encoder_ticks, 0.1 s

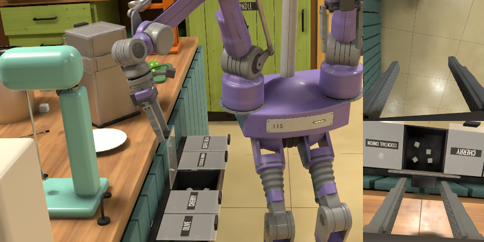R joints 45 23 101 21 91 59, 379 -495 925, 7 27 -96, 97 -26 0, 55. L joints -25 10 66 -4 82 26, 413 -15 1123, 0 0 -100, 0 100 0, 80. Torso joints 255. Camera 1873 -580 1571, -92 9 -38, 12 99 -8
2554,2310,3200,2281,3089,2724,55,1761,2164,2799,2003,2977,2339,80,255

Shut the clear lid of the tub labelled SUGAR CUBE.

2554,2310,3201,2281,3089,2724,55,1761,2164,2799,2003,2977,2339,80,255
